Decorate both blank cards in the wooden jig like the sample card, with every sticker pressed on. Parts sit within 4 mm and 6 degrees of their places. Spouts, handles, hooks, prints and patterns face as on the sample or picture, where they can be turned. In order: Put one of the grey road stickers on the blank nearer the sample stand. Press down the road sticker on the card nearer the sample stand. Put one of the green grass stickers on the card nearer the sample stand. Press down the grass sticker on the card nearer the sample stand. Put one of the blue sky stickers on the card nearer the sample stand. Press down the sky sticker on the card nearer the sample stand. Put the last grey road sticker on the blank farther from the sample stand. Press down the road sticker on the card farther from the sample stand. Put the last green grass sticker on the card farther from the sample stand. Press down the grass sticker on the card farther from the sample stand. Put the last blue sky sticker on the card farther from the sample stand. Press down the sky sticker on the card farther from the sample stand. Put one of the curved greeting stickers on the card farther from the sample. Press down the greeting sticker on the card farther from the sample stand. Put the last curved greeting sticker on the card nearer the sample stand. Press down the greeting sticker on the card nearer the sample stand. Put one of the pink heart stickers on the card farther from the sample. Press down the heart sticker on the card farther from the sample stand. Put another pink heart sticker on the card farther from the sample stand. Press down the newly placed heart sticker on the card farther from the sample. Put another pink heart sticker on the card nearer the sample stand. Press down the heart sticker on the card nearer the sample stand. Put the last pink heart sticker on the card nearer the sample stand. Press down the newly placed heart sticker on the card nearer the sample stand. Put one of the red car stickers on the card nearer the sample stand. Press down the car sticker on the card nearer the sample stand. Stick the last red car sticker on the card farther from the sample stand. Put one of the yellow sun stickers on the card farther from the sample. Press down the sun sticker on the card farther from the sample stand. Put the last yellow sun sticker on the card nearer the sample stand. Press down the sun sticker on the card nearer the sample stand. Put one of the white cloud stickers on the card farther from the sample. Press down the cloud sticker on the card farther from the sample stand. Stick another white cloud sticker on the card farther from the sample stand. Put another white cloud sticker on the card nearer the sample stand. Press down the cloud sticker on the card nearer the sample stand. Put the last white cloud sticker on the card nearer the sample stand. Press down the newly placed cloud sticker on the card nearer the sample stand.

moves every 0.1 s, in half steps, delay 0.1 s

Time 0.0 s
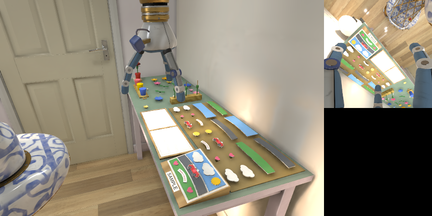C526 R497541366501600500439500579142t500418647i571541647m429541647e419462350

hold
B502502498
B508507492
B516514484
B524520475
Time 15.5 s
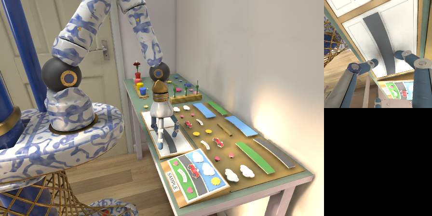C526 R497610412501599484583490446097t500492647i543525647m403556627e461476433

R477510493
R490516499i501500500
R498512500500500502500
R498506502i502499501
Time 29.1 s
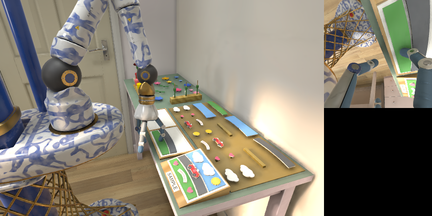C526 R482611407494598481582494444104t500492647i553531646m403556627e458474433

R513482455i501500502
R517488440i500500501
R518504436
R512516457i499500499
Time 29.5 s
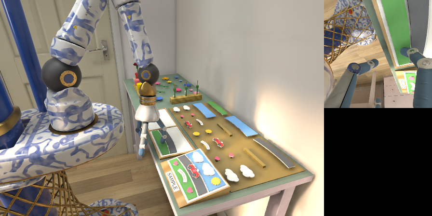C526 R484608399494598481582495444105t500492647i554531647m403556627e460473428

R504516484500500500500
R500510500
R497506504i500501500
R493492523i500500501
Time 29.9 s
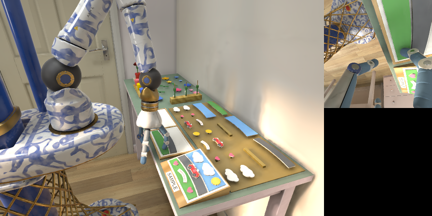C526 R486611394494598482582494444105t500492647i553531646m403556627e465474424

R485482550i501500502
R476482581
R469494599i500499500
R472504597e451506559
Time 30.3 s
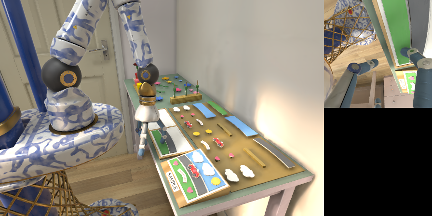C526 R483608403494598481582494444105t500492647i554532647m403556627e458472430

R476510581
R485514548
R493516517
hold
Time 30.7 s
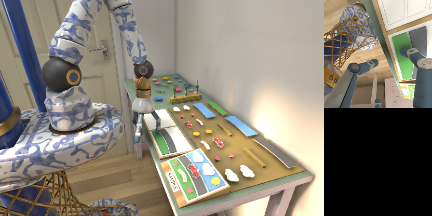C526 R477610420493598480582494444105t500492647i553531647m403556627e450474441

R500506498i501500500
Ri502500501
Ri503500501
R500502498i504500502
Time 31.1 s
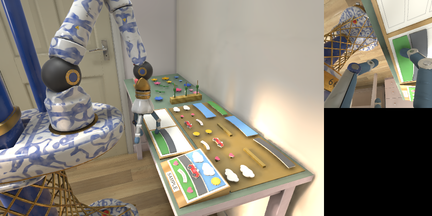C526 R477611420494598482582494443104t500492647i552531646m403556627e451474440

R504486503500500502500i505501501
R513468510
R540466530500500498500i501500500
R569478553i498500499
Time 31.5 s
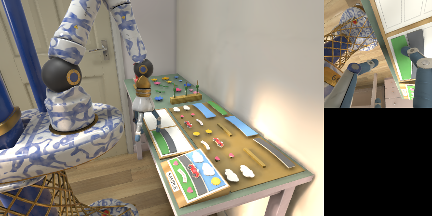C526 R478608421494598482582495443107t500492647i556531648m403556627e448473439

R585490565501502496500i497500499
R589498570
R585500569501500496500i499500500
R587502569501500494500
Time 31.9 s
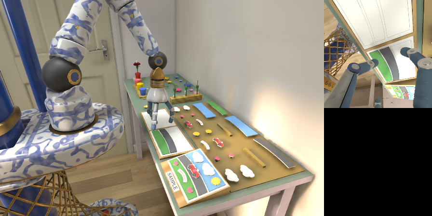C526 R494604434496598482582493443105t500493647i554531647m403556627e449477445

R587502569503500494500
R587502569503500494500
R587502569503500494500
R589502572503500494500
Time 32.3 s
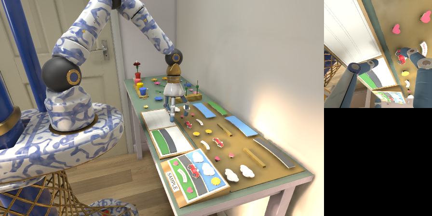C526 R512605448499598482581491443105t500492647i554531647m403556627e455486453

R589502570503500494500e537558526
R589502568503500494500e539562522
R587504569503500492500e542564516
R581510565e545568511
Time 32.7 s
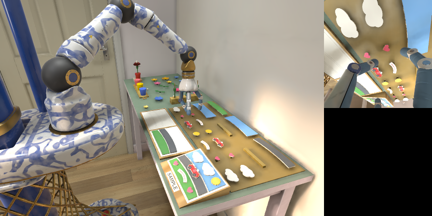C526 R531605463502599483581488442105t500492647i554531647m403556627e464499458

R563520550505500495500e537562508
R540528530505500495500e526546504
R520520513
hold
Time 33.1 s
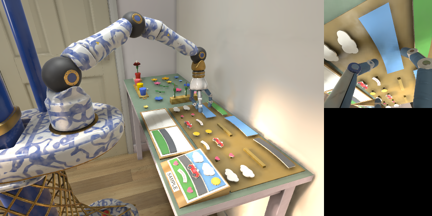C526 R544609474505599484580487442105t500492647i554531647m403556627e471512460

hold
R500500500
R500502500
R500510500500500498500
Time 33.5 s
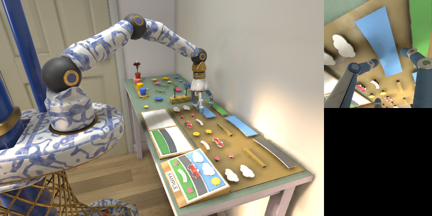C526 R545610474506599485580487442105t500492647i554531647m403556627e472513460

R500516498
R500516500
R500510500
R500506500
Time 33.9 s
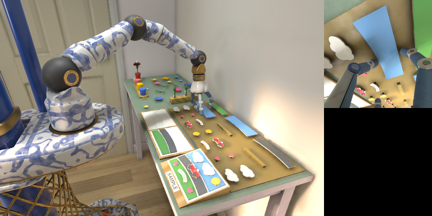C526 R545612474506599485580486442105t500492647i554531647m403556627e472514460

hold
hold
hold
Ri495497500
hold
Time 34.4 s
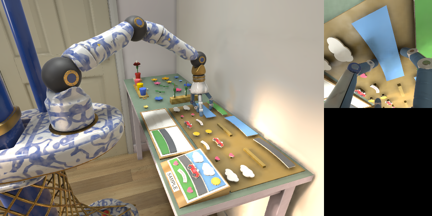C526 R545613474507599485580486442105t500492647i554531647m403556627e472514460

hold
Ri497498500
Ri496497500
Ri495497500
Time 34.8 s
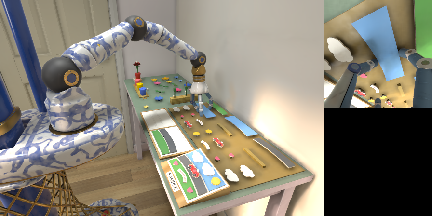C526 R545613474507599485580486442102t500492647i550529647m403556627e472514460

Ri495497500
Ri495497500
Ri495497500
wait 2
R500498500498500502500i493496500
R500498500497500504500
hold
Ri494496500
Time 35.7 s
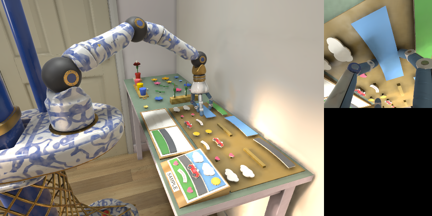C526 R545613474505599484580486442100t500492647i547528647m403556627e473515460

Ri497497500
R500500500i501500500
Ri504502500
Ri502502500
